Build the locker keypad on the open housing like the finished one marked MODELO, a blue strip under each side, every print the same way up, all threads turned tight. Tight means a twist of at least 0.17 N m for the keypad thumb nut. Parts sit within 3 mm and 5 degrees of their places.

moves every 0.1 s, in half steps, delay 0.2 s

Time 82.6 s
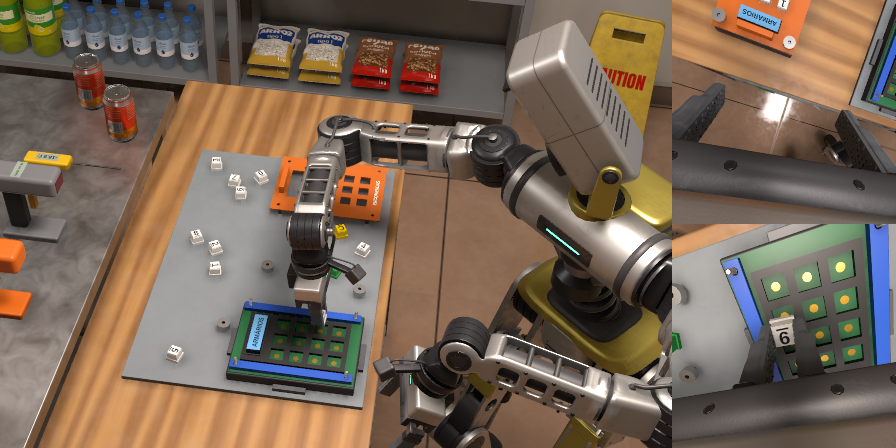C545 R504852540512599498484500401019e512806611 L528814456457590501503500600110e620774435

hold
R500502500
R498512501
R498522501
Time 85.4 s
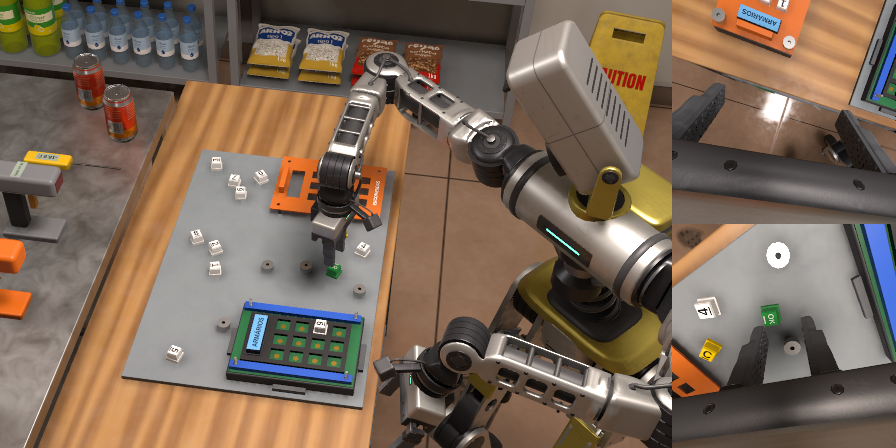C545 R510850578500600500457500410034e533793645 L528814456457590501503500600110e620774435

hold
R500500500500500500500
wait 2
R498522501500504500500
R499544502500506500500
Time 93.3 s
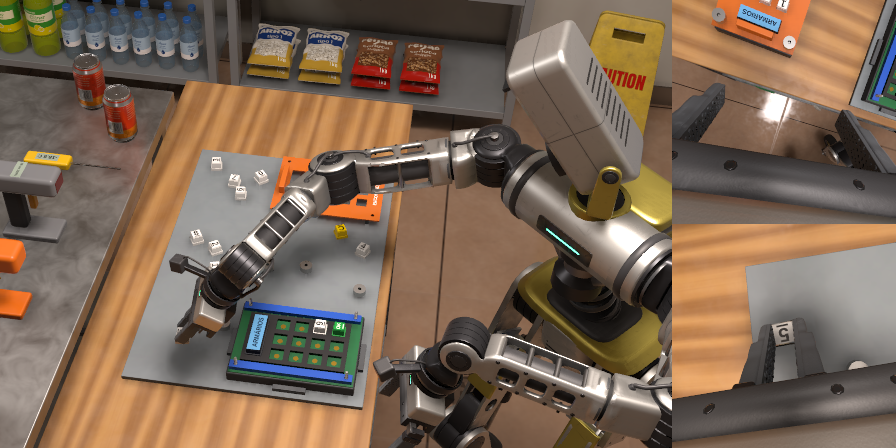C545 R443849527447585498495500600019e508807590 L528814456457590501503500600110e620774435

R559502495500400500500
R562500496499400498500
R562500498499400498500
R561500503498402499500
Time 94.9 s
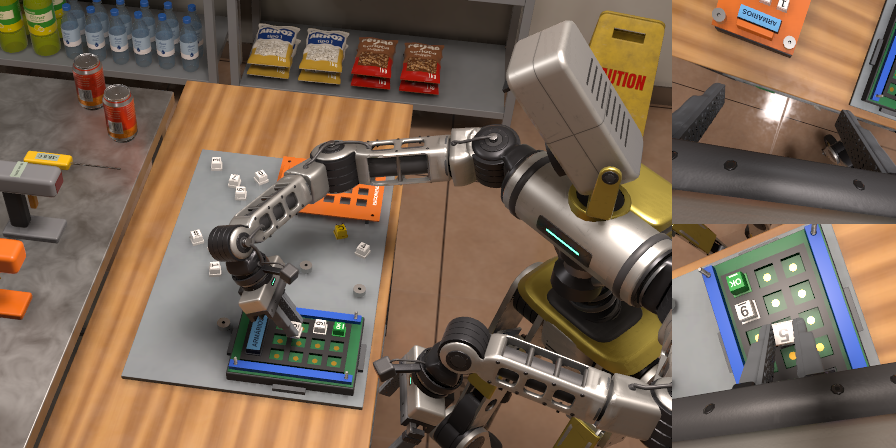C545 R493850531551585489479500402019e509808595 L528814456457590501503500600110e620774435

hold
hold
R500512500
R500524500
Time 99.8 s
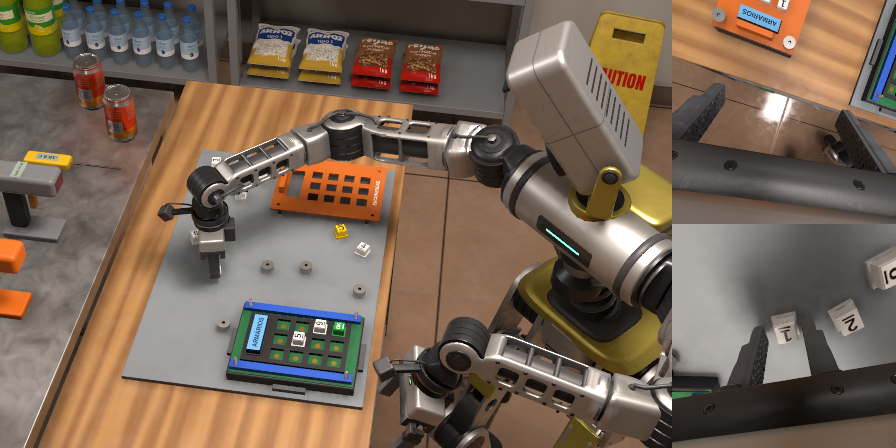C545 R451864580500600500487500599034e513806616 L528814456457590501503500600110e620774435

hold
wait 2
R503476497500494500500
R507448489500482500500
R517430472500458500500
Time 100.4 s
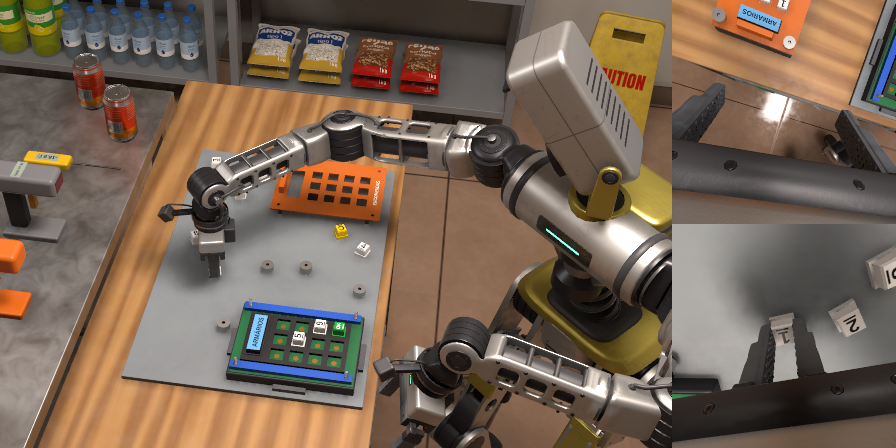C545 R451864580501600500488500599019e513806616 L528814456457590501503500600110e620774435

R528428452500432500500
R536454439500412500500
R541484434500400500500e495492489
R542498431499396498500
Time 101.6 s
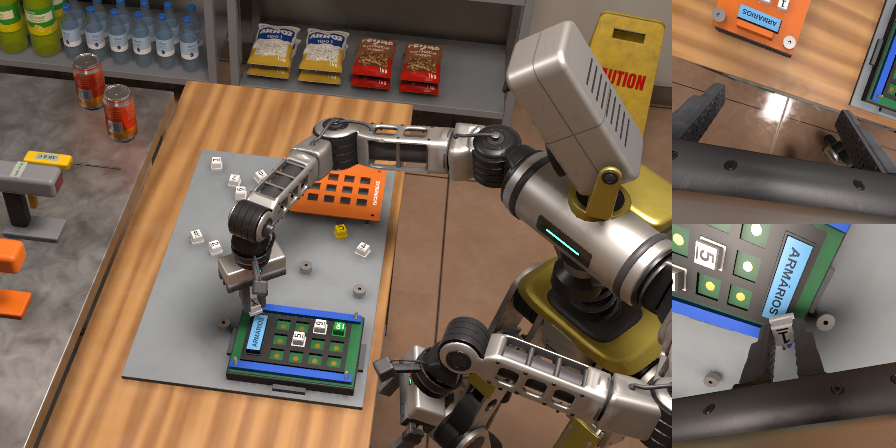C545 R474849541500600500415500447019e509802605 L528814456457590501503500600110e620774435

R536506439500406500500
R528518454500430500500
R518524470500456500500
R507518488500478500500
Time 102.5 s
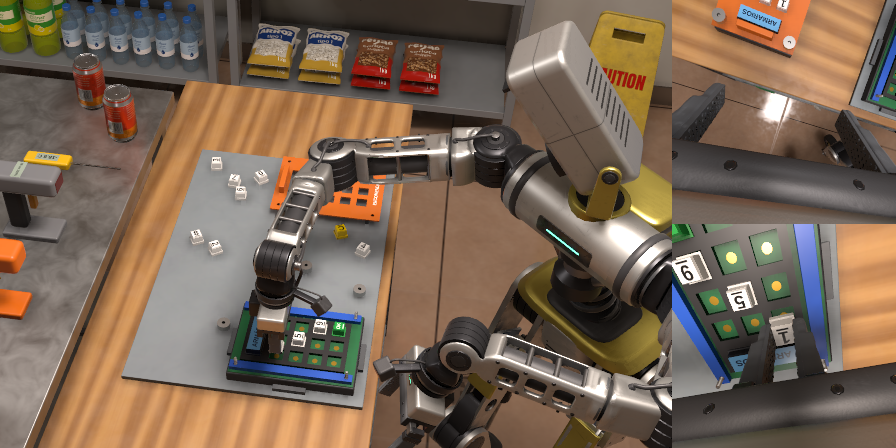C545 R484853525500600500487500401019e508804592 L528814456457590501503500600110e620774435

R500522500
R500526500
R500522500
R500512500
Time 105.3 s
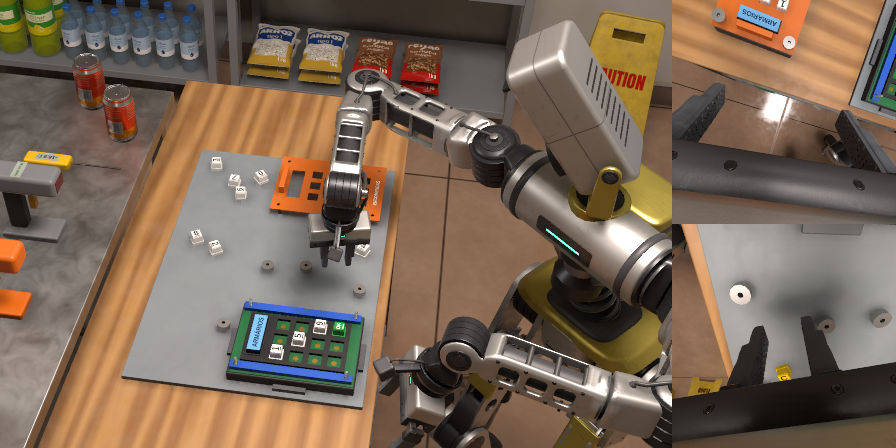C545 R512849575499599515400500495034e524796636 L528814456457590501503500600110e620773435

R546500576508560498500
R529506548505540496500
R513516523503520497500
R504518507
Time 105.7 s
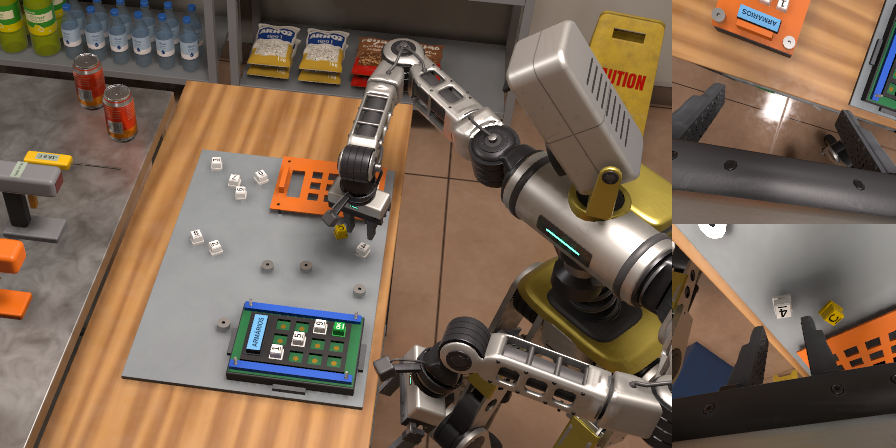C545 R524849594509598518411500546034e541789651 L528814456457590501503500600110e620773435

hold
hold
hold
hold
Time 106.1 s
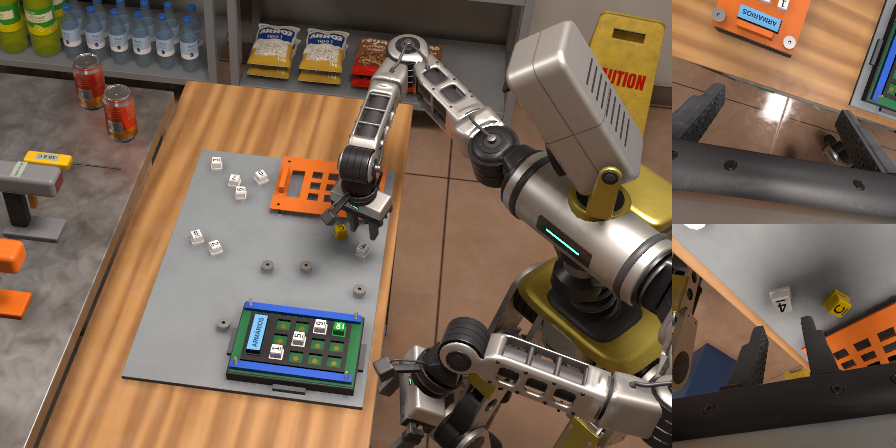C545 R525852596511598519414500551034e544788652 L528814456457590501503500600110e620773435

hold
R498500499
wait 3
R500522500
R500544500500502500500
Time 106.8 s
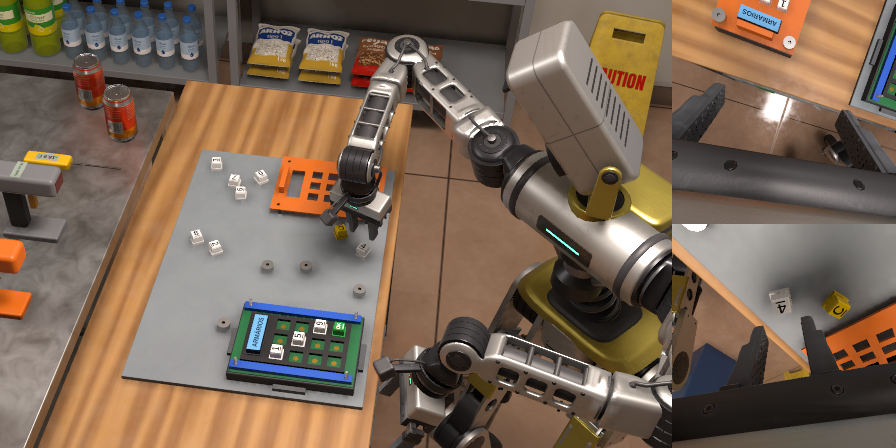C545 R525852596511598519414500551034e544788652 L528814456457590501503500600110e620773435

R502550501
R502546499
R500534500
R500518500500500500466
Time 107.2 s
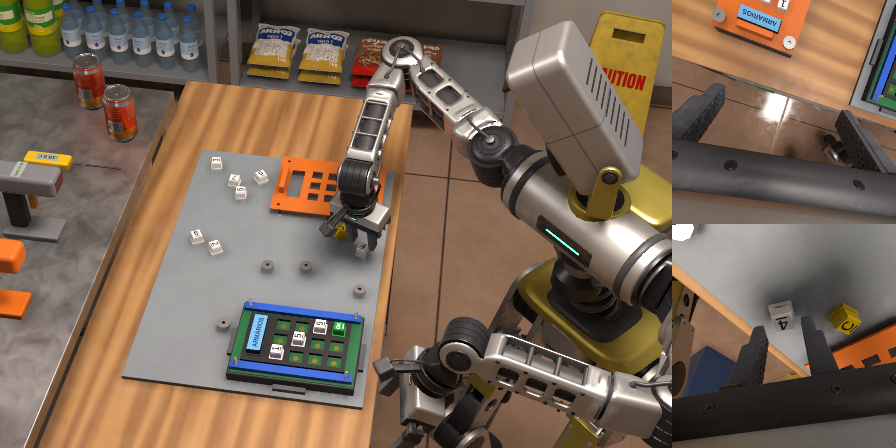C545 R525861596512598519414500552034e542788651 L528814456457590501503500600110e620773435

R500506500
R500502500
hold
hold
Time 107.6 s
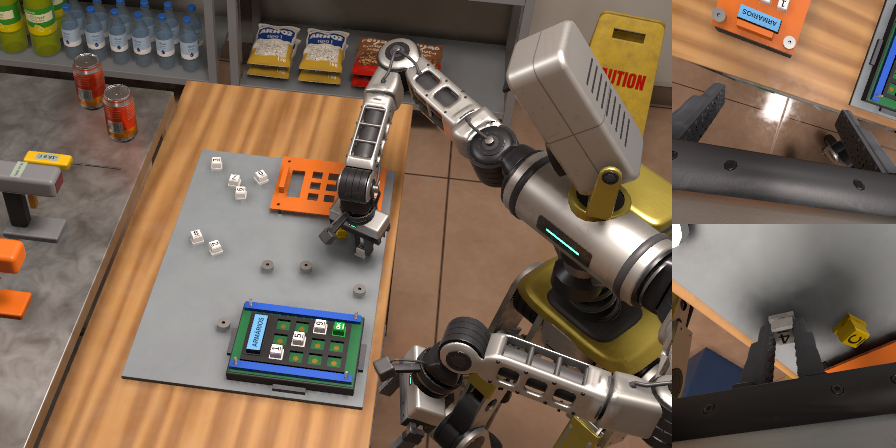C545 R525864596511598519414500552019e541789650 L528814456457590501503500600110e620773435

hold
R498480494500496500500
R494456485500488500500
R482432460500466500500
R469424430500444500500
R455448405500424500500
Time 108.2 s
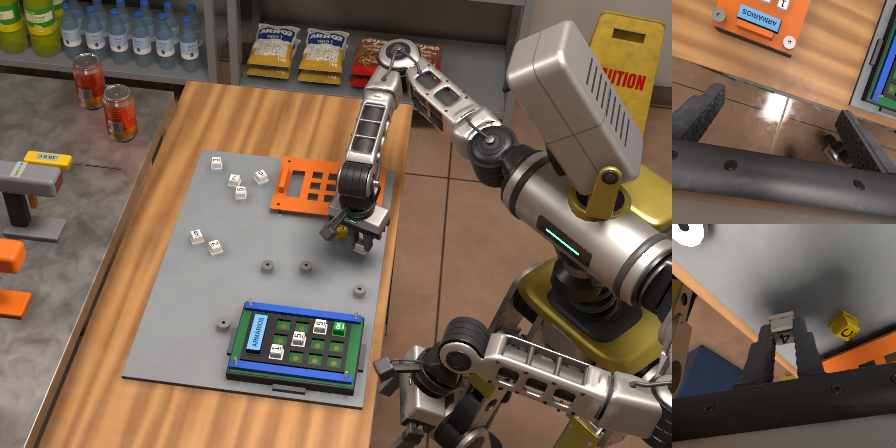C545 R524857593510598520411500545019e540789650 L528814456457590501503500600110e620773435

R449478390500412500500e407542396
R446494382500408500500e418534391
R446498380500406500500e434526390
R448500380498406501500e450518396
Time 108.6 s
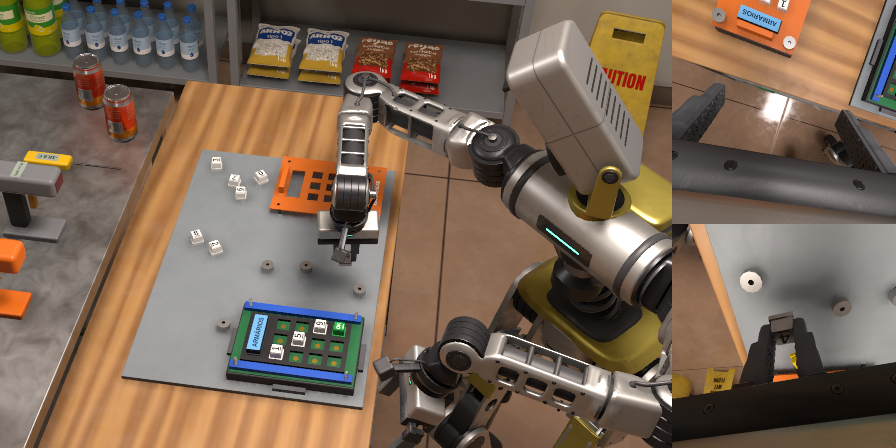C545 R514848572498598522401500487019e523797635 L528814456457590501502500600110e620772435

R447502378498406501500
R447502378499406502500
R450502381498408501500
R457504398498420501500
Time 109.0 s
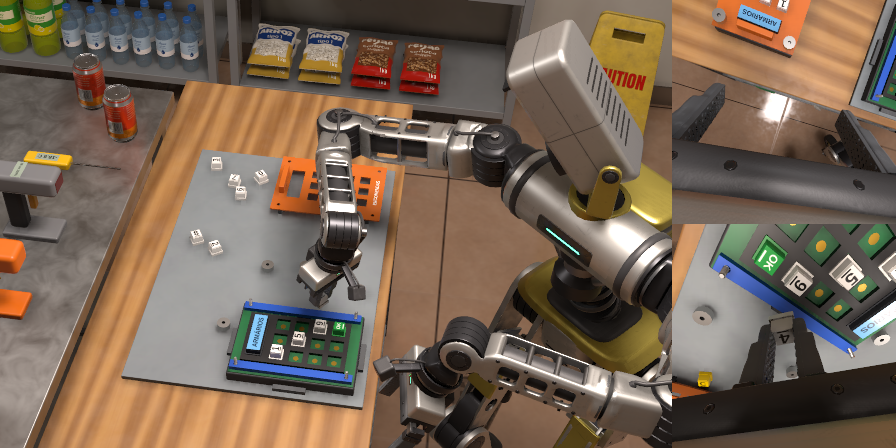C545 R502848545484598515434501425019e511802611 L528814456457590501502500600110e620772435

R466510420498438501500
R479520452498462501500
R489526478498484501500
R496518495
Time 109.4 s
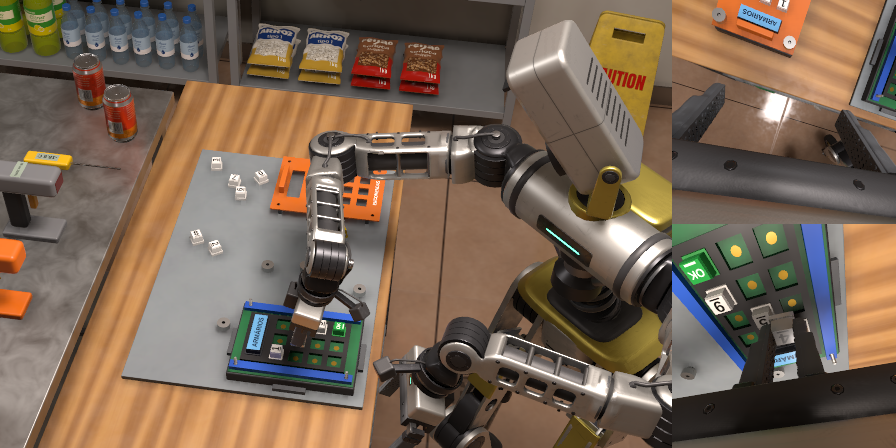C545 R493849525479598504483501402019e508802595 L528814456457590501502500600110e620772435

R500508500500498500500
hold
hold
hold
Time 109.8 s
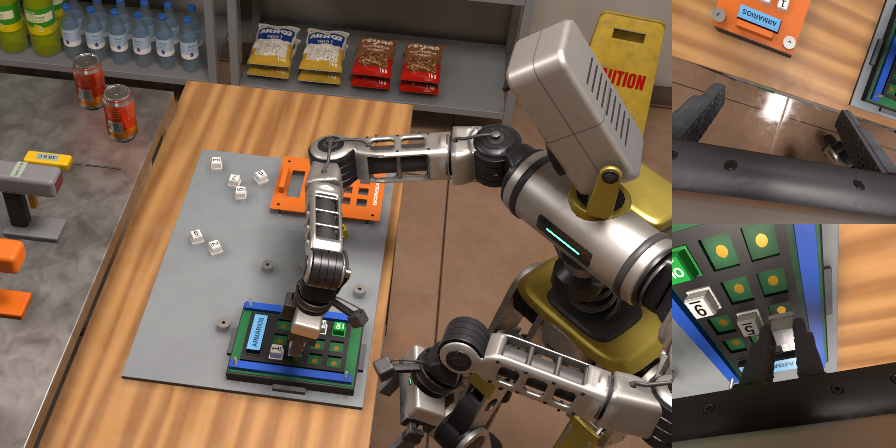C545 R493853523479598503487500401019e508804593 L528814456457590501503500600110e620772435

hold
hold
R501500502
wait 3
R500512500
R500522500
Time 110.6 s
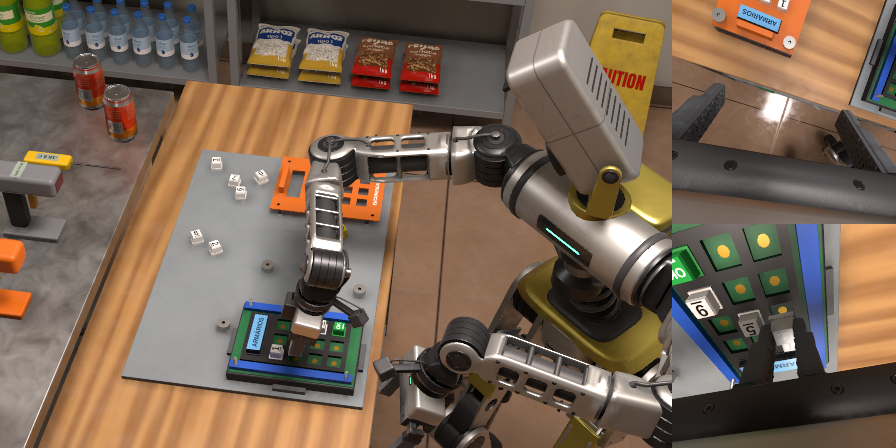C545 R493853523479598503487500401019e508804594 L528814456457590501503500600110e620772435

R500526500
R500522500
R500514500
hold
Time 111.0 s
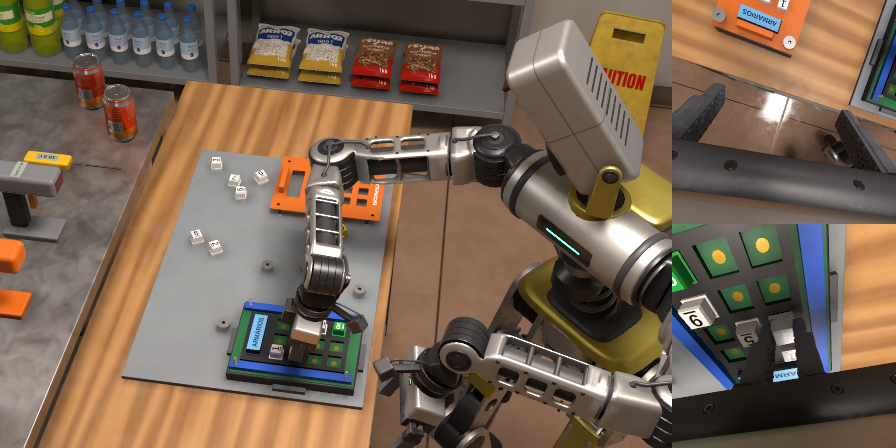C545 R493858523479598503487500401019e508806594 L528814456457590501503500600110e620772435

hold
R500502500500500500510
R500502500500500500506
hold
hold
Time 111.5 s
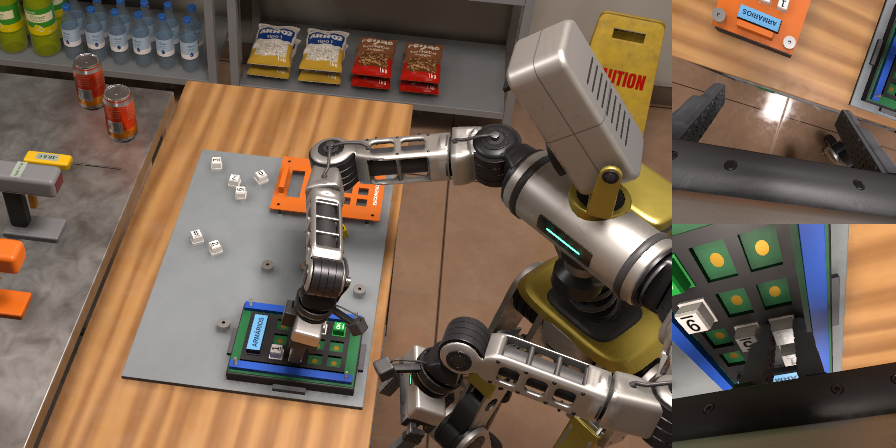C545 R493858523478598503487500401028e508806594 L528814456457590501503500600110e620772435

R500486500
R500466500
R495456510498510501500
R485460527499528498500
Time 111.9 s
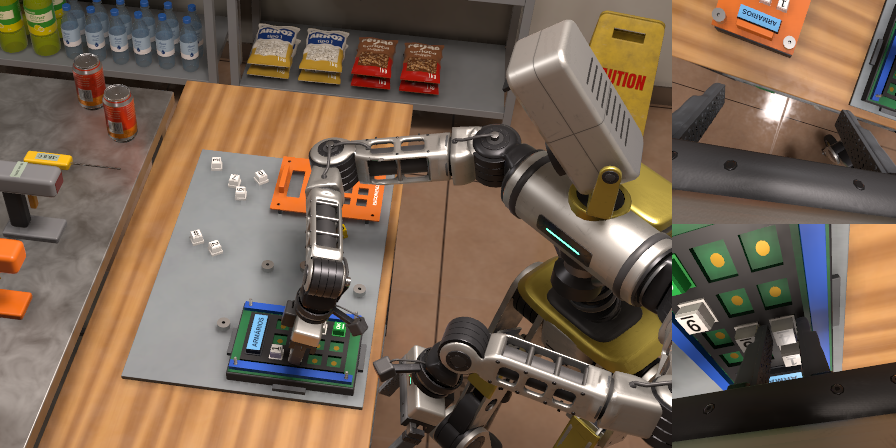C545 R493857523479598503487500401025e508806594 L528814456457590501503500600110e620772435

R469474551499552496500
R457490573498576492500
R449498588496592493509
R446500593494598493500
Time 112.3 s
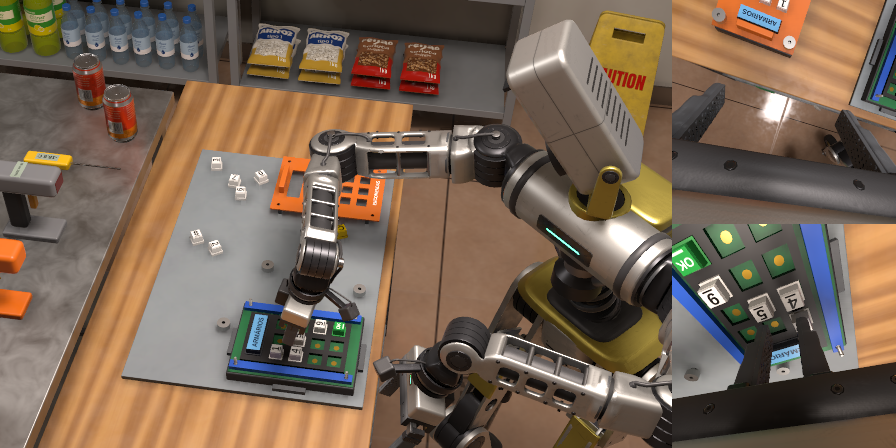C545 R489849529481598507466500406025e508803597 L528814456457590501503500600110e620772435

R444502594494598493500
R444502592493598496500
R443500590493600498500
R443500590492600500500
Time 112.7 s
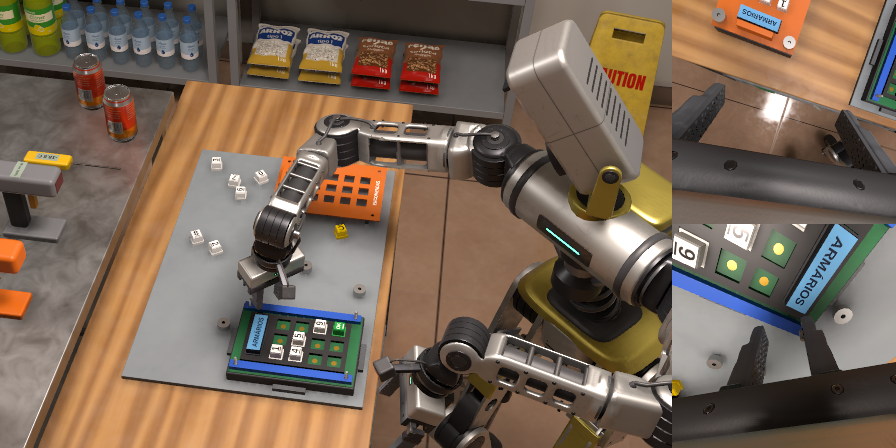C545 R478849550494599512412500453034e510802609 L528814456457590501503500600110e620772435

R441500590492598502500
R441500590492598502500
R443500588493596504500
R443502584493592506500
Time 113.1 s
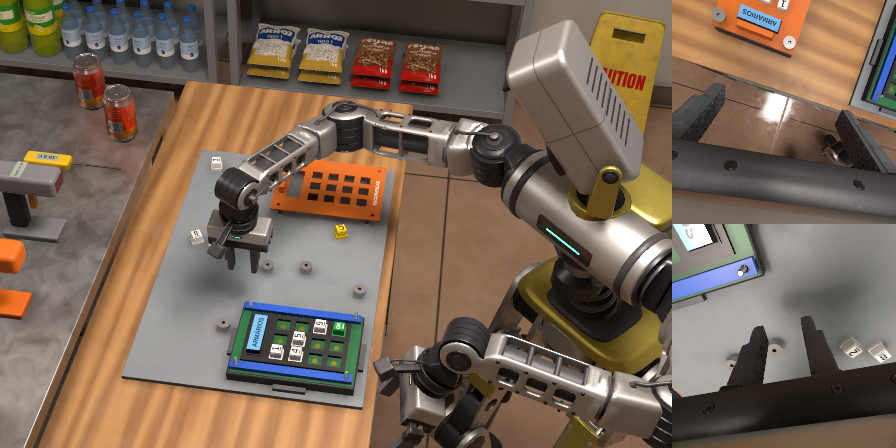C545 R465849570502600507404500527034e514801618 L528814456457590501503500600110e620772435

R454508570495578506500
R468516547499552504500
R482516524501528504500
R494508508501510502500
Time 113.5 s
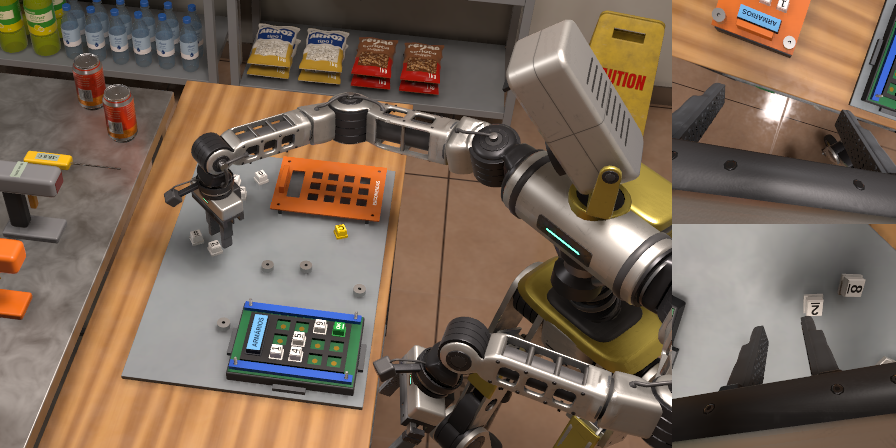C545 R453850588502600500443501582034e516801622 L528814456457590501503500600110e620772435

hold
hold
hold
R500500500
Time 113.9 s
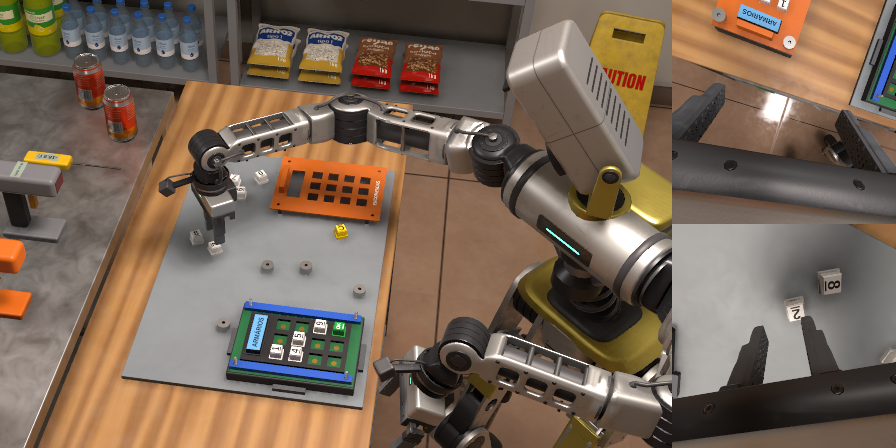C545 R451852591500600500454500589034e516801623 L528814456457590501503500600110e620772435

R499502502
R498508507
R495516512
R494528516
R496538514500502500500
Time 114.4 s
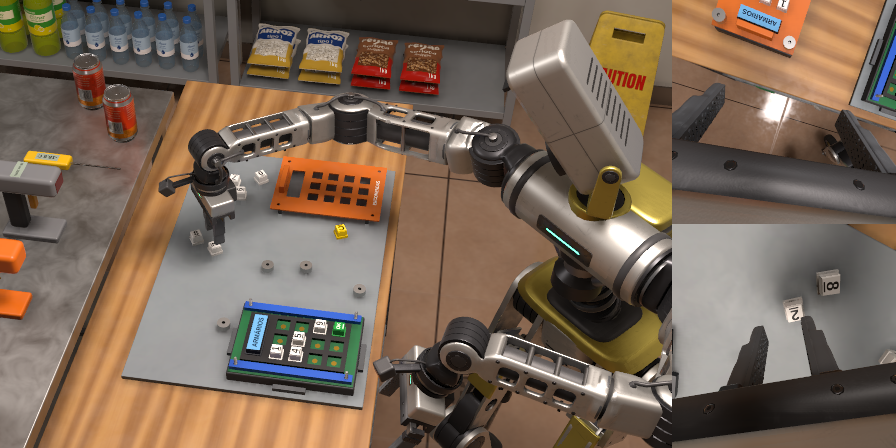C545 R451853592500600500454500589034e516801623 L528814456457590501503500600110e620772435

R498540507
R498538501
R500528500
R500516500500500500466
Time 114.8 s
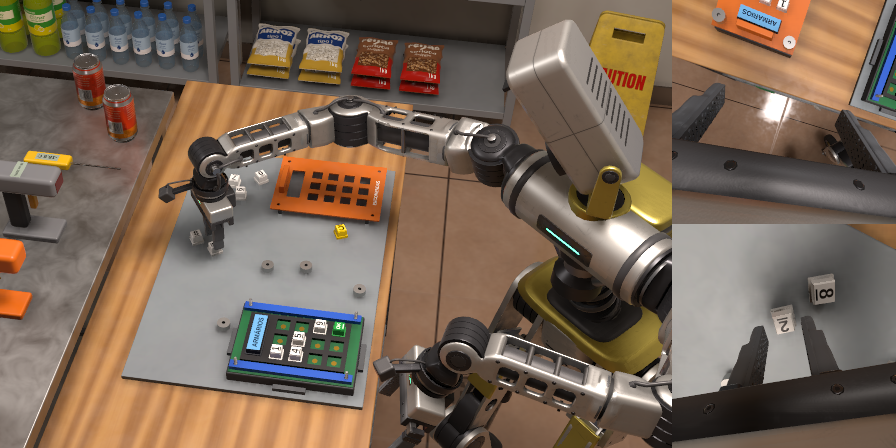C545 R450860595500600500455500589034e516803623 L528814456457590501503500600110e620772435

R500506500
hold
hold
hold
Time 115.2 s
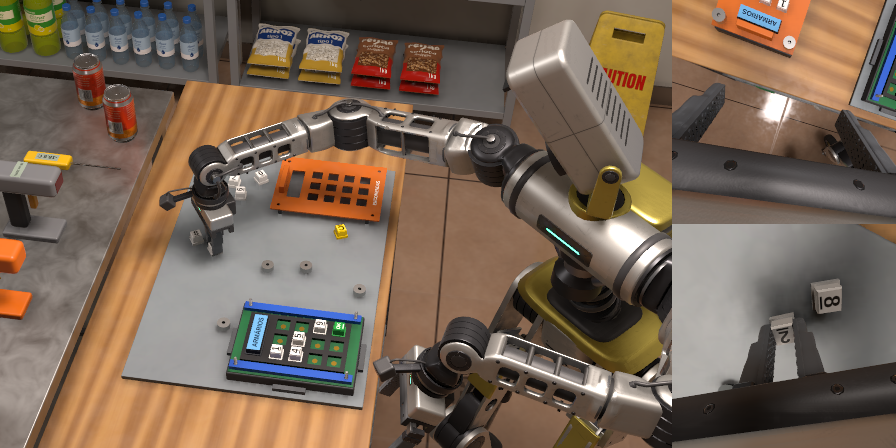C545 R450864595500600500455500589019e516804622 L528814456457590501503500600110e620772435

hold
R503476495500494500500
R508448485500482500500
R523428464500456500500
R536426439500430500500e499476504
R544452424500410500500e498484499
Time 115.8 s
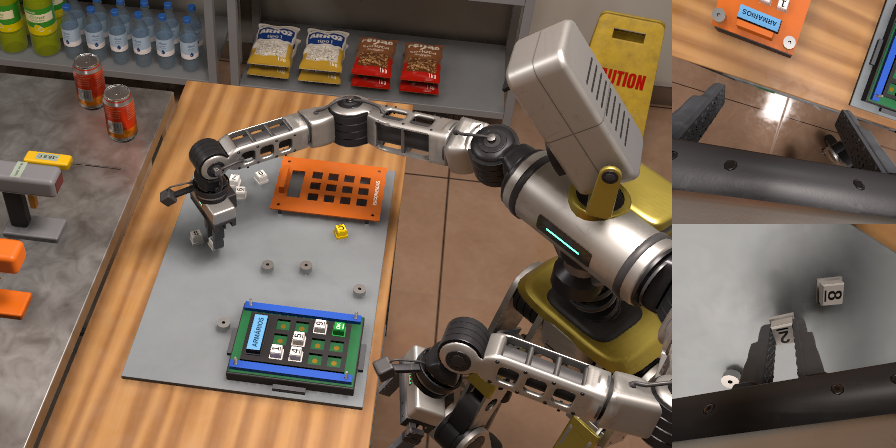C545 R451857592500600500445500584019e516803623 L528814456457590501503500600110e620772435

R550484414499398498500e495498489
R553498411499394498500e490506480
R553500411500394500500e489506476
R552502409500394500500e487504470
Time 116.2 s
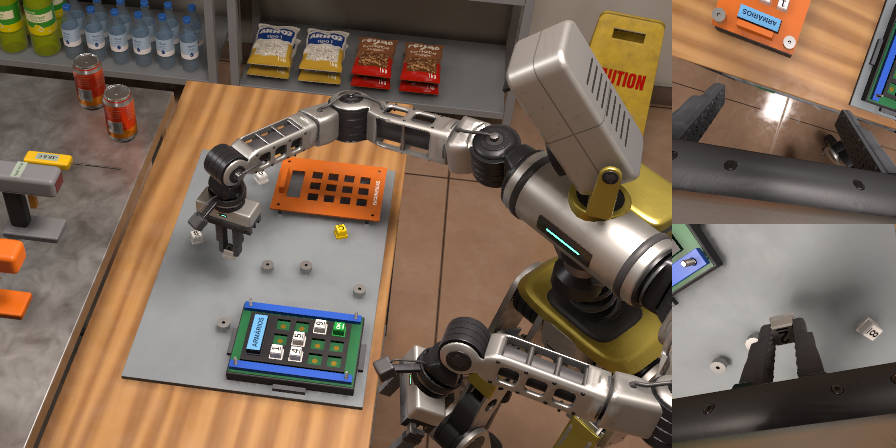C545 R461848575500600500404500527019e516800623 L528814456457590501503500600110e620773435

R550500410500394500500
R550500410499394498500
R553500411499394498500
R552502414500396500500
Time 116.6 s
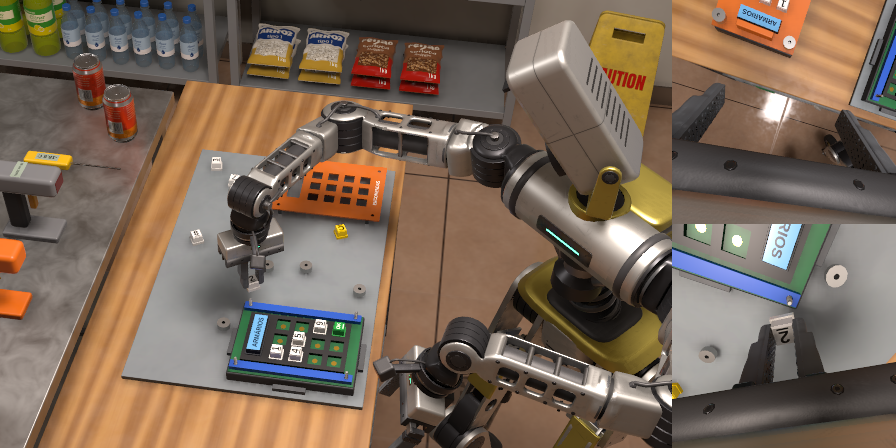C545 R473848555499600500414500448019e513801616 L528814456457590501503500600110e620773435

R547508419500404500500
R534518440500428500500
R520526463500454500500
R509518483498478499500
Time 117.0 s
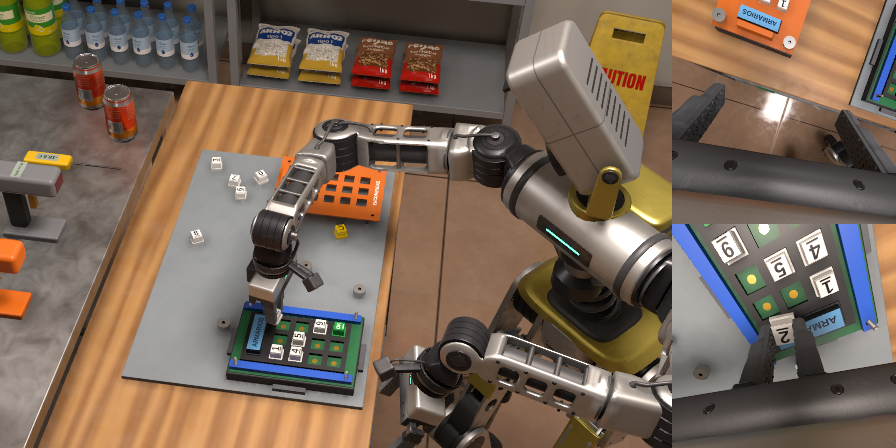C545 R484849536500600500473500404019e509803604 L528814456457590501502500600110e620773435

R503506495
hold
hold
R501512502
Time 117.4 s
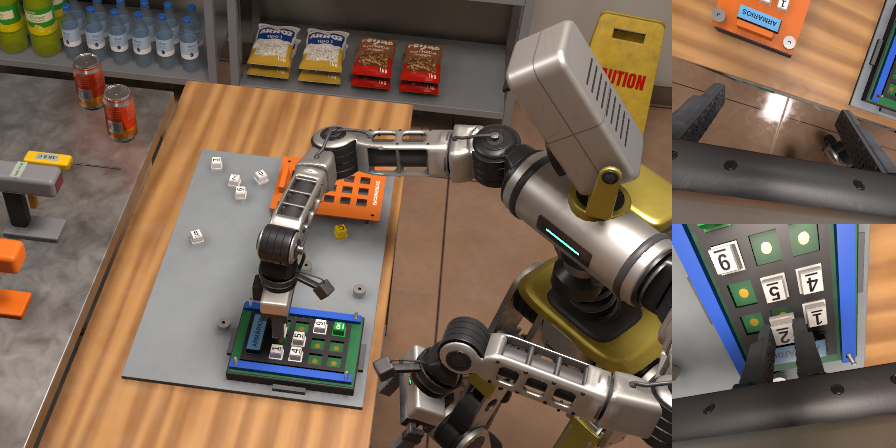C545 R485853533500600499487500401019e509804601 L528814456457590501503500600110e620773435

R501524502
R500528500
R500524500
R500512500
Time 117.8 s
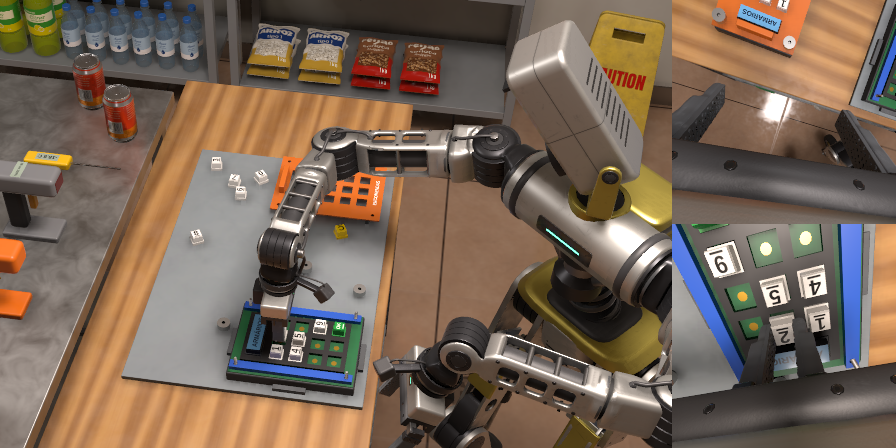C545 R485856533500600499487499401019e509805601 L528814456457590501503500600110e620773435

hold
hold
R500502500502500499510
R500502500502500499506
hold
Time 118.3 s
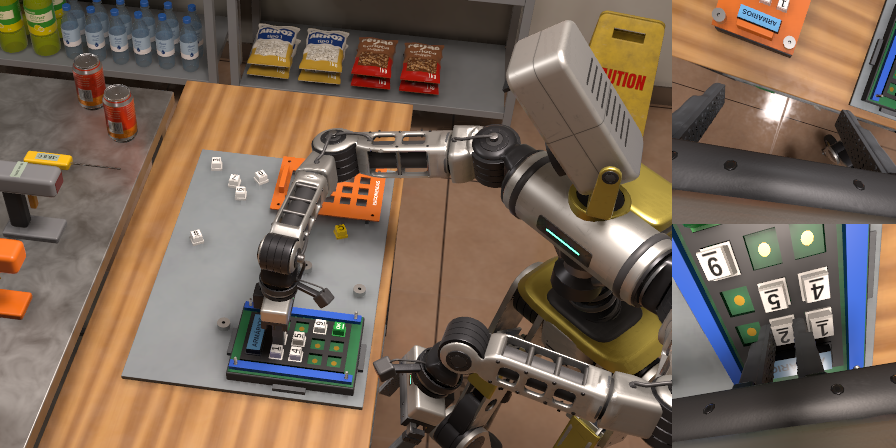C545 R486858533500600500487500401019e509806601 L528814456457590501503500600110e620773435

hold
R500486500
R500466500
R503456512498506501500
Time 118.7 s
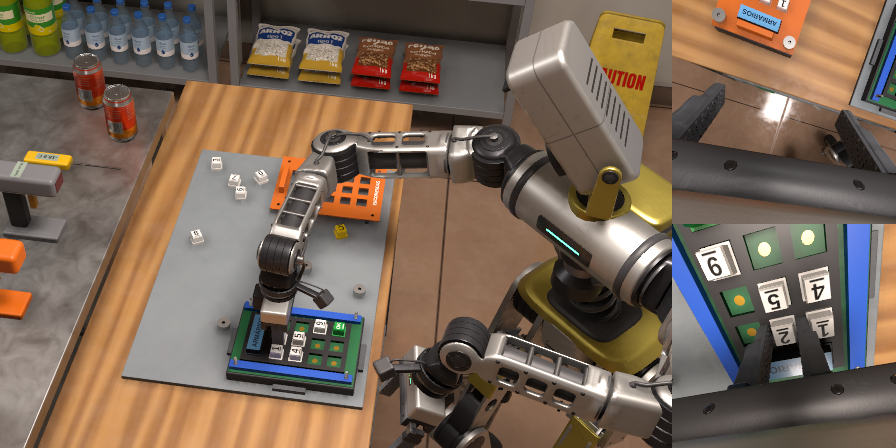C545 R486858533500600500487501401025e509807601 L528814456457590501503500600110e620773435

R512462534500514500500
R523474564500526500500
R534488592500540500500
R542500613500548500509
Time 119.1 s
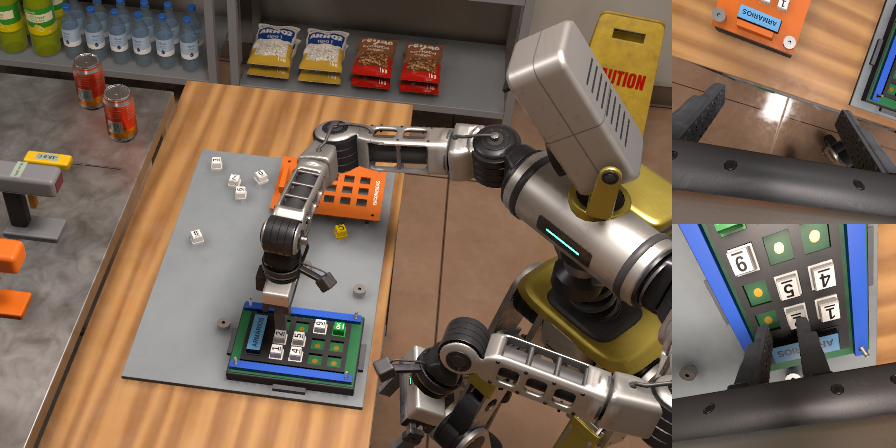C545 R487850538500600500479500402025e510804605 L528814456457590501503500600110e620773435

R544502620500552500500
R545500622499554498500
R545500622501554498500
R544500620502552499500
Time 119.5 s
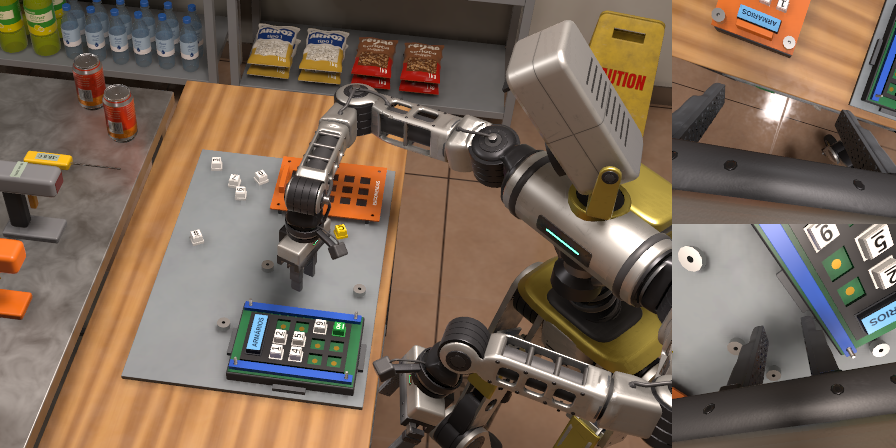C545 R497849563499600499445499417034e519800628 L528814456457590501503500600110e620773435

R546500620500552500500
R544500619499552498500e616448574
R540502615501550498500e615458558
R534508594502540499500
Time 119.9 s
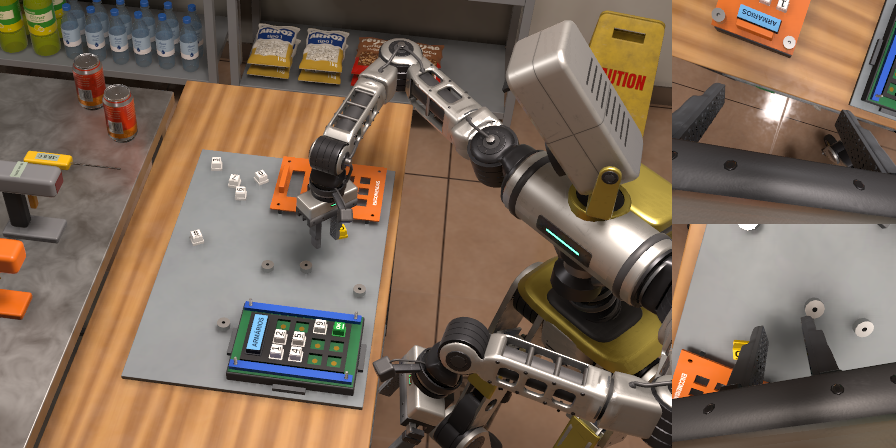C545 R507849590499600500416499445034e540788650 L528814456457590501503500600110e620773435

R523516564500528500500
R513516536500516500500
R505508515
hold
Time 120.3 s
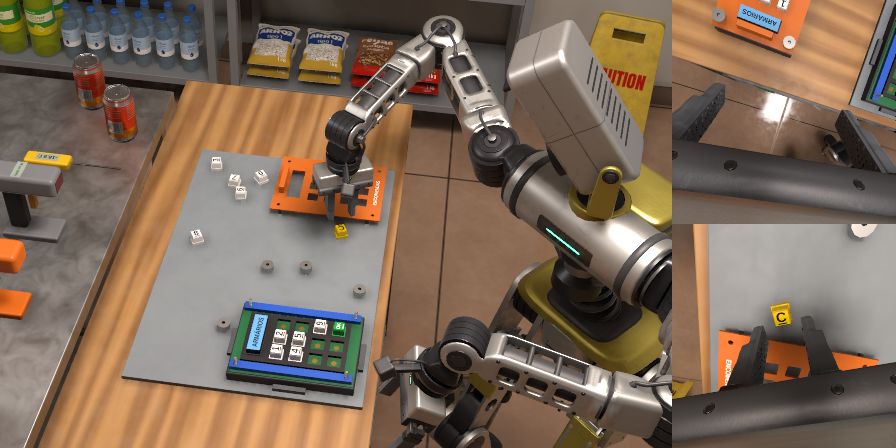C545 R513851608500600499405500470034e561781659 L528814456457590501503500600110e620773435

hold
R499522498
R499544498
R500550500
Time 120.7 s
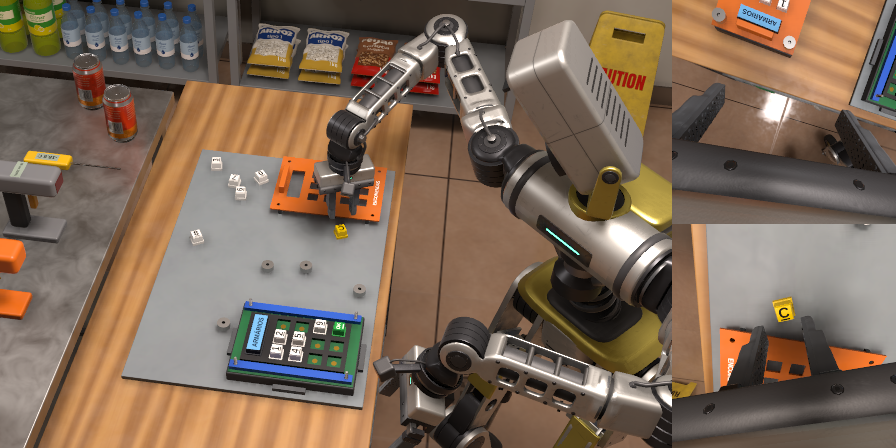C545 R514852609499600500404499471034e563780659 L528814456457590501503500600110e620773435

R500546500
R500532500
R500518500500498500466
hold
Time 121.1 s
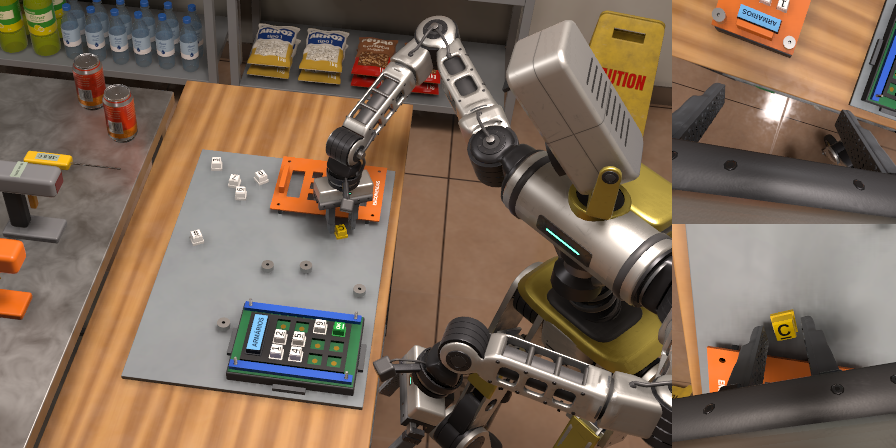C545 R514863609500600500404500471034e559780658 L528814456457590501503500600110e620773435

R500502500500500500500
hold
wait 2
R498478494500504500500
R499452482500512500500
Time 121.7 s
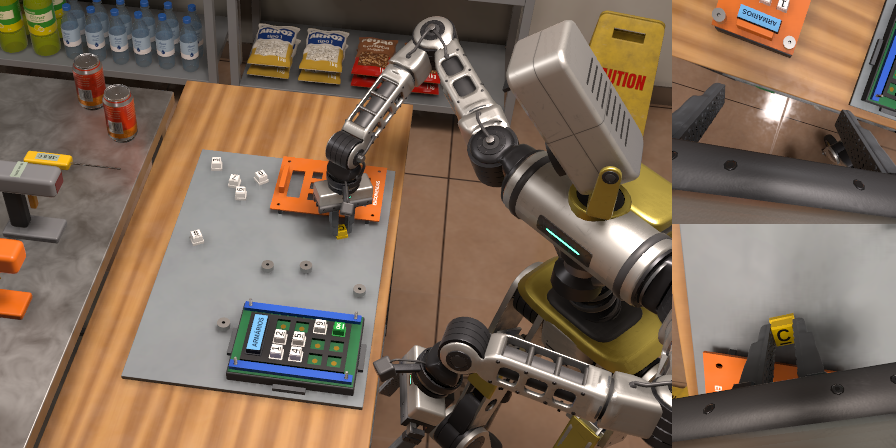C545 R514864609500600500404500470019e558780658 L528814456457590501503500600110e620773435

R498430451500532500500e484514496
R497424420500552500500e452528485
R496448397500566500500e418538470
R497480386499576498500
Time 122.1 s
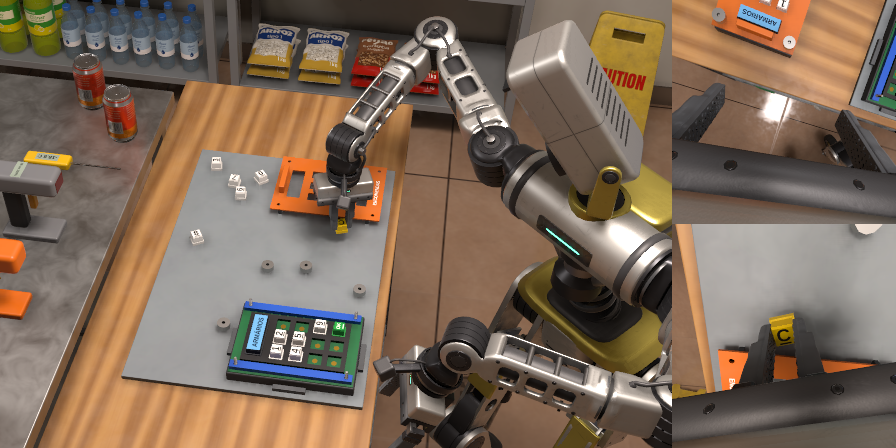C545 R513855603500600500402500482019e557781658 L528814456457590501503500600110e620773435

R495496376499582498500
R495500370500586500500
R497500370500586500500
R497500370500586500500
